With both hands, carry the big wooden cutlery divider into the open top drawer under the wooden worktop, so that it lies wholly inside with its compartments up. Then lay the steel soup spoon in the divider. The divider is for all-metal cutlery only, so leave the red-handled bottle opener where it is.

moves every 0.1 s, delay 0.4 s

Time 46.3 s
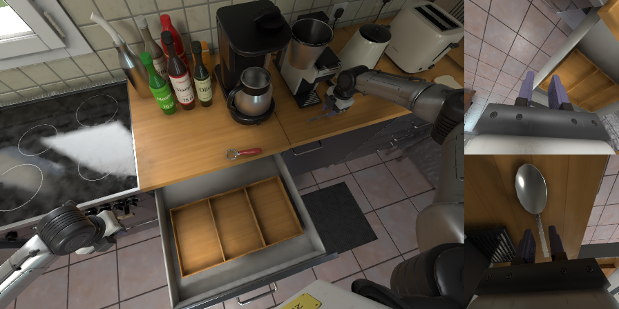C565 R603666376500600500536500407026e623582306 L416650255500600500574500567028e372596186 E473565

R500506500
R500505500
R500505500
R500506500
R500506500
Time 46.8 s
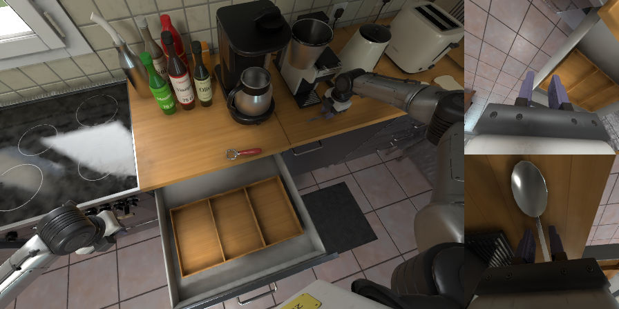C565 R603669376500600500536500407026e622584307 L416650255500600500574500567028e372596186 E473565

R500500500
hold
hold
hold
hold
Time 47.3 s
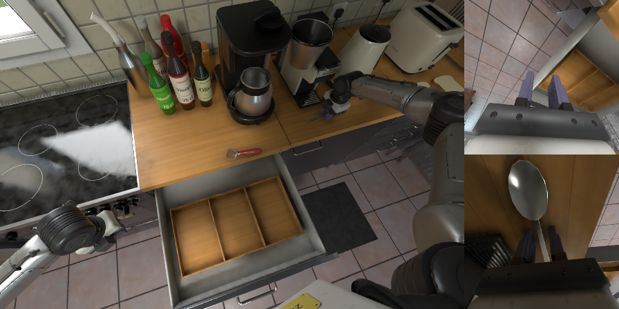C565 R603671376500600500536500407026e621584307 L416650255500600500574500567028e372596186 E473565

hold
R500500500500500500474
hold
hold
hold
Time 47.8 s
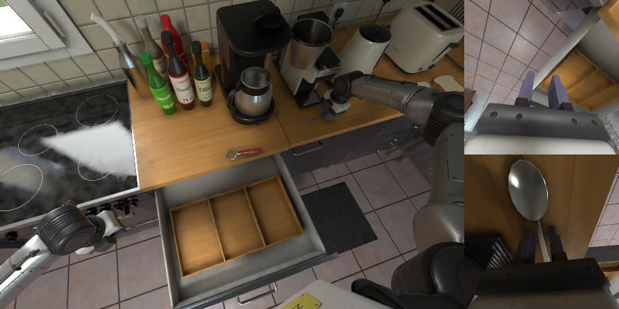C565 R603671376500600500536500407026e621584307 L416650255500600500574500567028e372596186 E473565

hold
hold
hold
hold
hold
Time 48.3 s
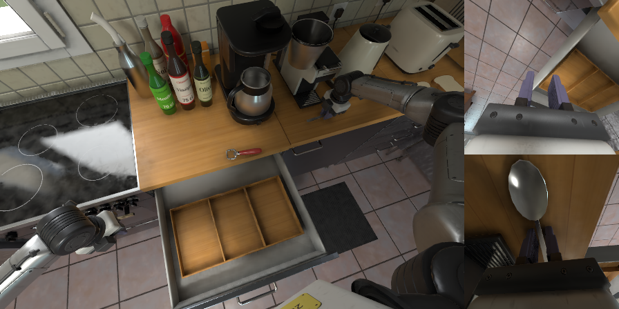C565 R603671376500600500536500407009e621585307 L416650255500600500574500567028e372596186 E473565

hold
hold
R500496500
R500491500
R500483500
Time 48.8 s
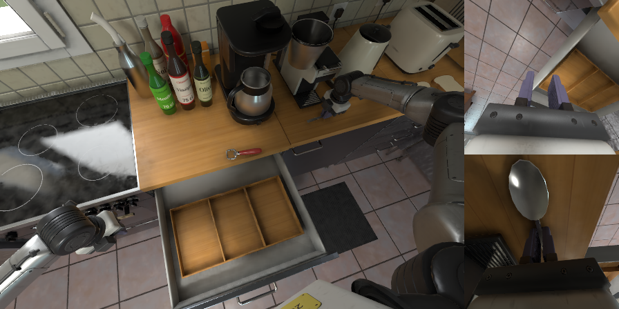C565 R603671376500600500536500407008e621585307 L416650255500600500574500567028e372596186 E473565

R500475500
R500479501
R501490500
R500498500
hold
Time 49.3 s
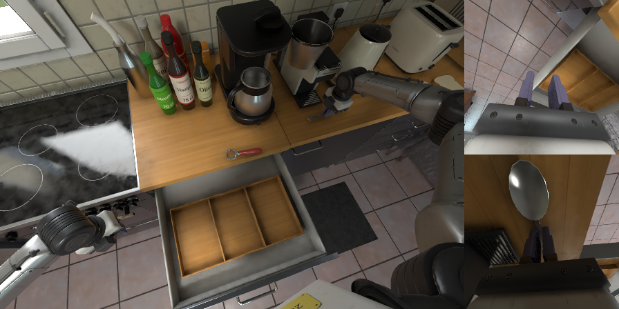C565 R603664376500600500536500407008e624581306 L416650255500600500574500567028e372596186 E473565

hold
R497494498500501500500
R493485495500502500500
R484483488500505500500
R474487479500509500500
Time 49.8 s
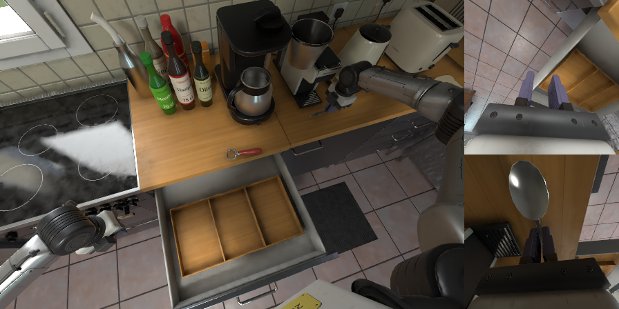C565 R603661376500600500536500407008e625580305 L416650255500600500574500567028e372596186 E473565

R465492472500513500500
R460495469500515500500
R458498469499515501500e500496501
R459499468499515501500
R459499467499515500500
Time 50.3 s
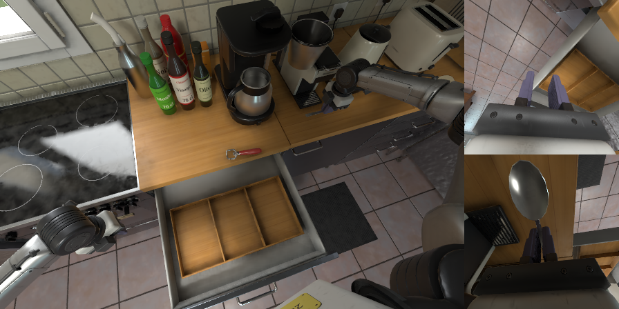C565 R592655367500600501523500403008e630577302 L416650255500600500574500567028e372596186 E473565

R460500465499515500500
R460501465500515500500
R461500464500515500500
R463500463499515500500
R464500462499515500500
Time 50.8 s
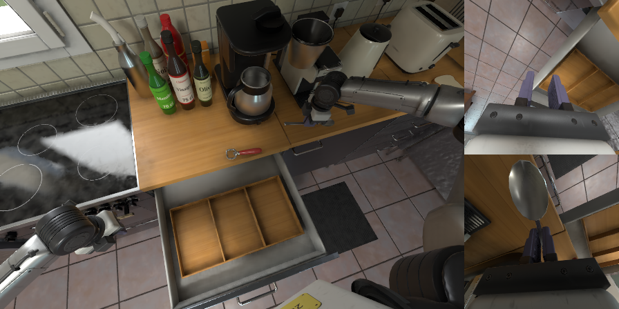C565 R569653349500600500494500400008e629576303 L416650255500600500574500567028e372596186 E473565

R465500461500515500500e485504511
R466500460500515501500
R467499460500515501500
R468500458499516500500
R468500458499516500500
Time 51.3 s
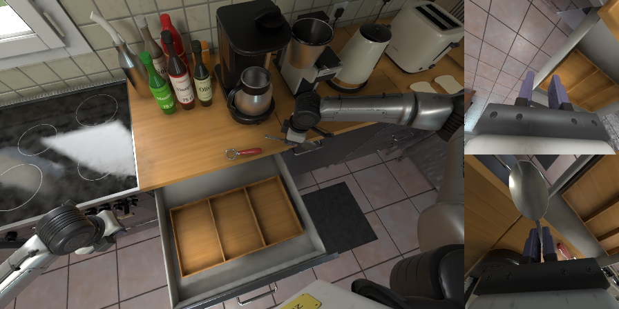C565 R549654329501600500466501406008e622579307 L416650255500600500574500567028e372596186 E473565

R468500458500515500500e470513515
R469500459500515500500
R468499459499515500500
R468500458499515500500
R468502458500515500500
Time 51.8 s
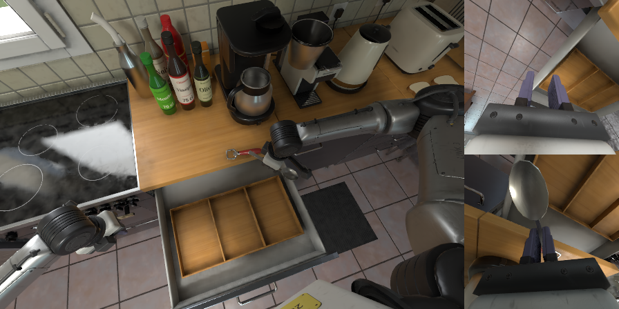C565 R531654306500600500441500419008e609586314 L416650255500600500574500567028e372596187 E473565

R469507459500515500500e452526505
R470513461500515500500e452529500
R473524465500516500500e459533494
R477534470499516500500
R484542478500515500500
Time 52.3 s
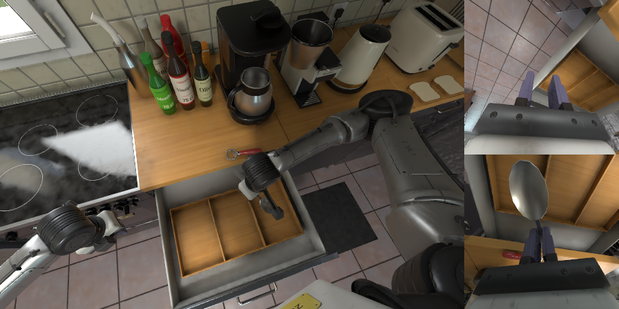C565 R514655283500600500420500439008e586598320 L416650255500600500574500567028e372596186 E473565

R491547486500515501500
R496549493500511501500e499527484
R499547498500505500500e500520487
R500543501e501516488
R500538501e501513489
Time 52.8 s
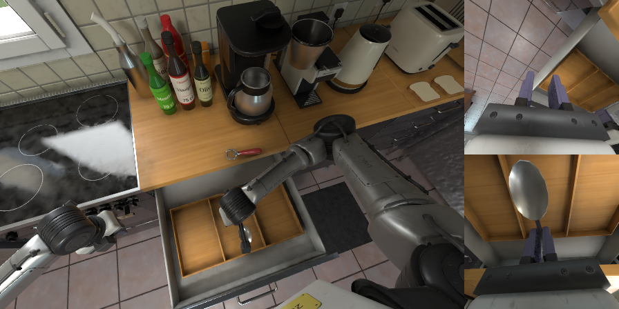C565 R503674269500600500406500465008e571618313 L416650255500600500574500567028e372596187 E473565

R500533500e500511491
R500527500e499510493
R500522501e499508494
R501517501500500500522e500506495
R501510500e500503497
